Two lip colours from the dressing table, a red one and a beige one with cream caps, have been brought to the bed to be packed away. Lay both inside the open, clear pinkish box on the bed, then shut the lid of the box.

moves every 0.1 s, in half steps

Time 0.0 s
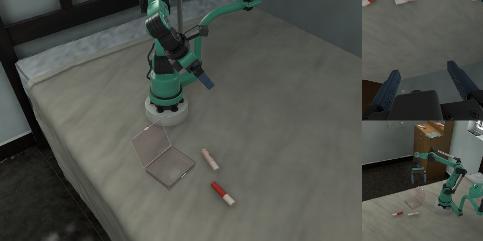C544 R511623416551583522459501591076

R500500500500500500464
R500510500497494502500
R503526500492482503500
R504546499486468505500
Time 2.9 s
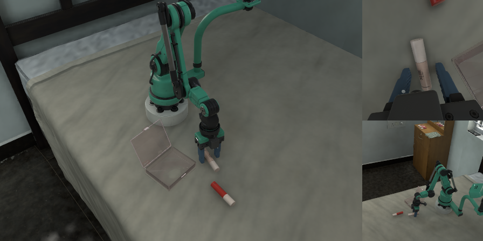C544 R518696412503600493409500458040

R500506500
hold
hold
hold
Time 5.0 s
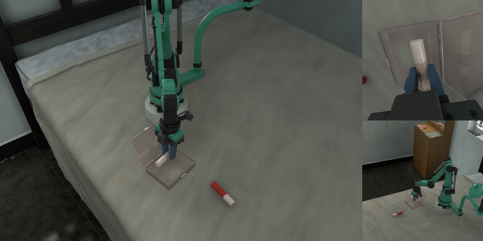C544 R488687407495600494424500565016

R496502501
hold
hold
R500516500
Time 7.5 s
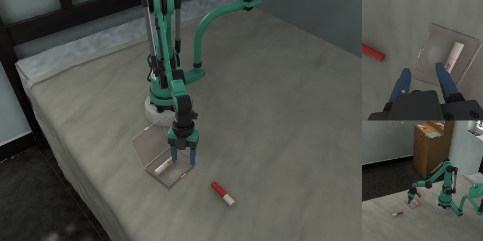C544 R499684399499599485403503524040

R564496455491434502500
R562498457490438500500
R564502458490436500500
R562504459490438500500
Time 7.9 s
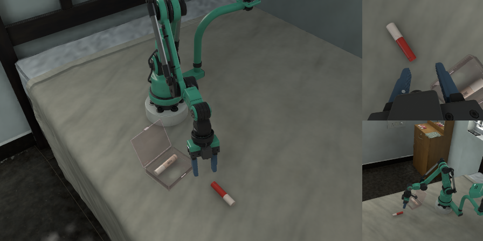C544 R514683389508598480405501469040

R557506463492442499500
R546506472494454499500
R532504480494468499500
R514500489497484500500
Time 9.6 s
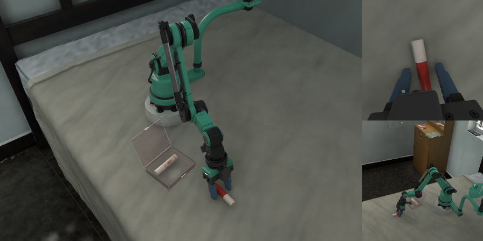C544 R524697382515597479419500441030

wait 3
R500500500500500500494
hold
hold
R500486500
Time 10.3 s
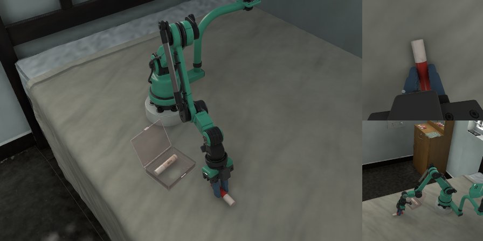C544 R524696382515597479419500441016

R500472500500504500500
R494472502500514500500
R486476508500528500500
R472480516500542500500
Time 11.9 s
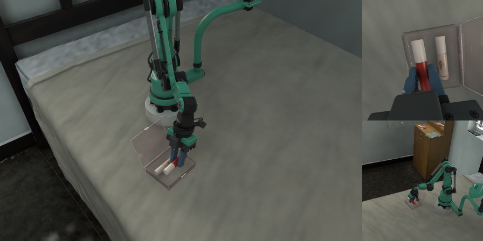C544 R494687401483597481425500567016

R497500502
hold
hold
R502516499
R502532499500502500500
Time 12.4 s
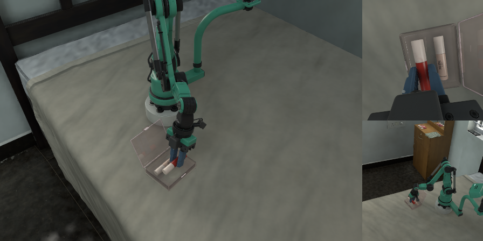C544 R493688401483597481426500567016

R502536499
R500534500
R500524500
R500514500500500500510
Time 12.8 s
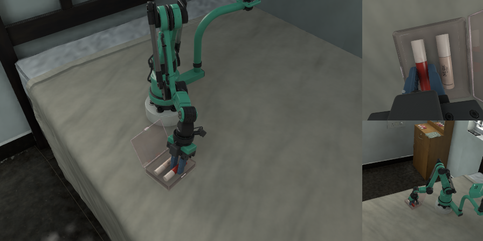C544 R494695400483597481427500568016

R500506500500500500509
hold
hold
hold
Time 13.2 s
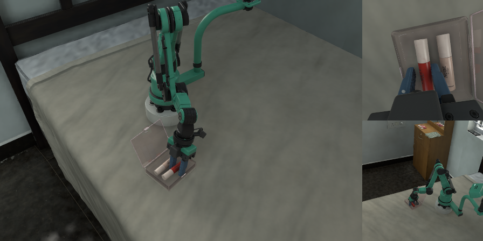C544 R493696400483597481427500568025

hold
hold
hold
R500482500
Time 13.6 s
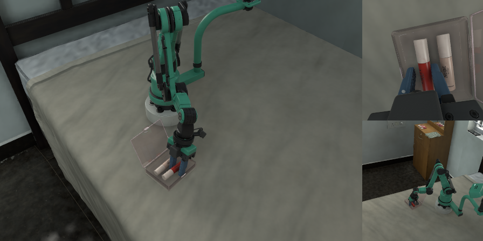C544 R493696400483597481427500568025

R498462501
R493442511500500497500
R486428518501498494481
R476428528
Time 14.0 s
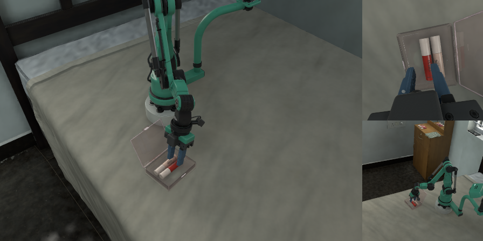C544 R492684402485597482426501567025

R470430536499500496500
R465434543501500494500
R460434546501498494500
R449442552501498494500
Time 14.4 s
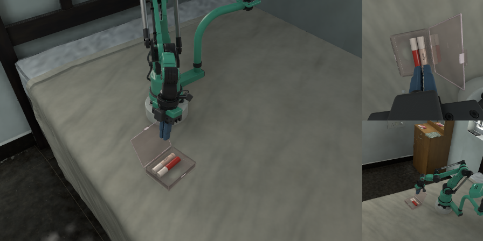C544 R484669411489598482426504567003

R438458553502500496500
R429478552502500496500
R429504545501500494500
R442530533
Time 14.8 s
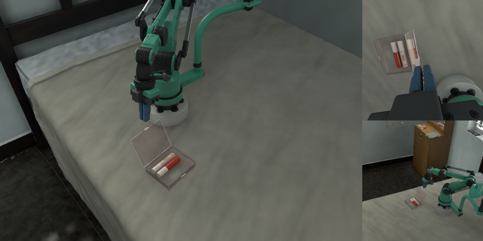C544 R470664422493598483426507567003

R468556515500498497500
R490560503502498496500
R502548496
R506528495
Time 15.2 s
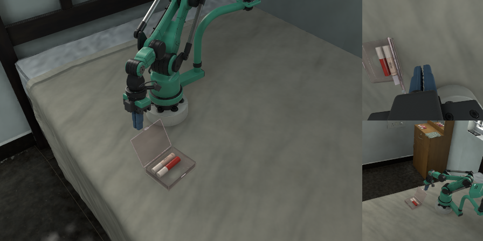C544 R466675423496598483425508566003

hold
hold
R503498498
R515488486
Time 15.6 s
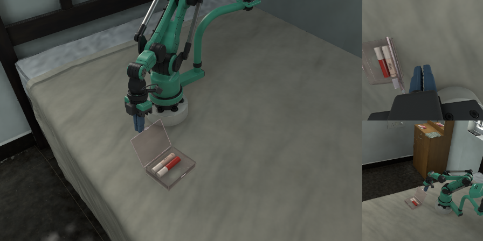C544 R467677423496599483426508566003

R528478474497500500500
R534474466496500501500
R537476463496500501500
R539484462496500501500
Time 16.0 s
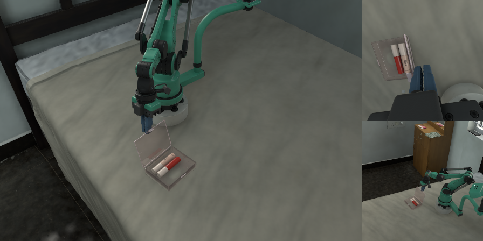C544 R473672417495598481425509566003

R542490460494500502500
R542498460493500501500
R541508461493500501500
R537520463494500502500
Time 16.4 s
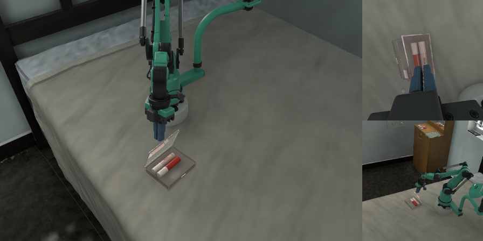C544 R483671408494597477425511566003

R536528465494498502500
R531536468493498501500
R526544472493500501500
R522546476494500502500
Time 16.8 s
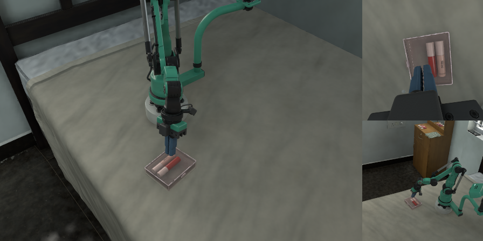C544 R490679401493596472425513565003

R517542479494500502500
R517536479493500501500
R517530482
R511524489497500500500
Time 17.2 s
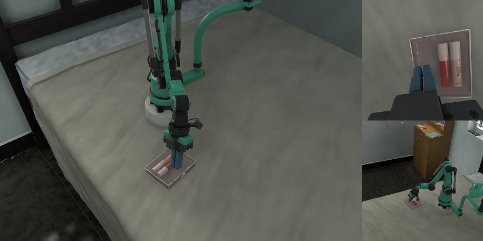C544 R494687396492594468425516564003

R504520495498500501500
R499514498
R500510500
R500512500
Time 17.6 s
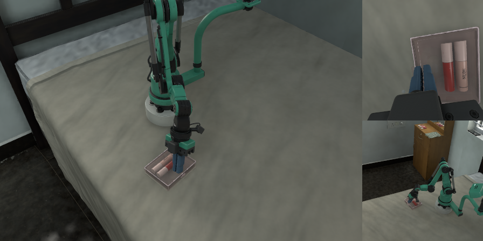C544 R494690396491594467425515564003

R502512499
R500510497
hold
hold
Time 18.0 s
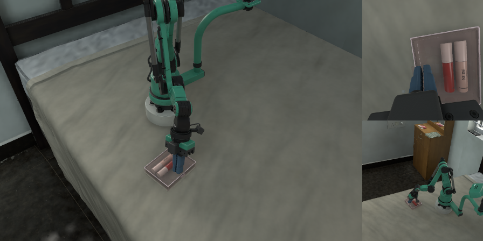C544 R494690396491594467425515564003

hold
R500490500
R500470503498498497540
R499454506491496495540
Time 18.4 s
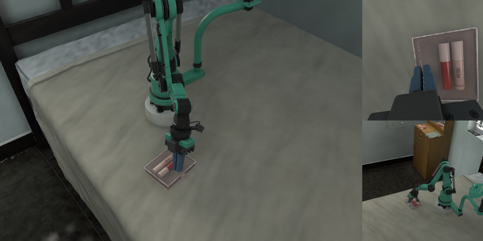C544 R494687396492594467424516563003

R500444510481496492540
R500444513477494490540
R499446516477494490540
R501450517479494489537
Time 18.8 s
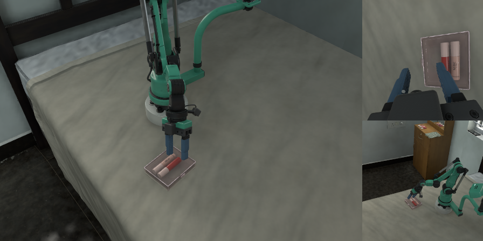C544 R494675399500588453424531557043

R499456518480496490500
R499466516485496494500
R499482508492498496500
hold
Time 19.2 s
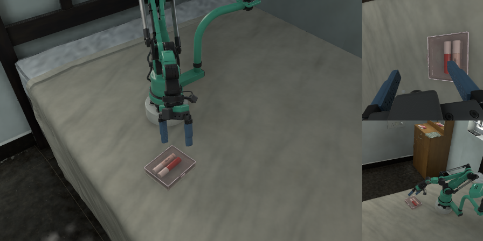C544 R494668402506582444424541551076

hold
hold
hold
hold
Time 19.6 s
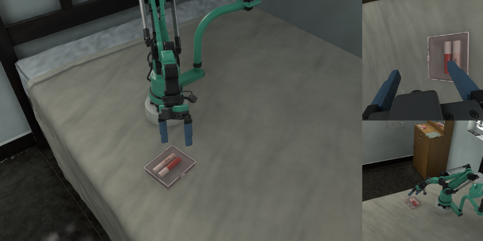C544 R494668402506582443424541551076

hold
hold
hold
hold
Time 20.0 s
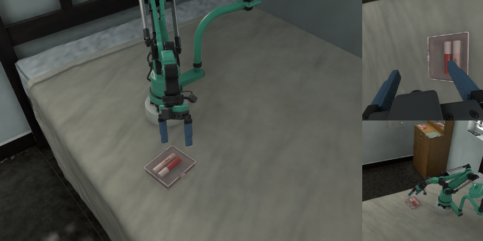C544 R494668402506582443424541551076

done
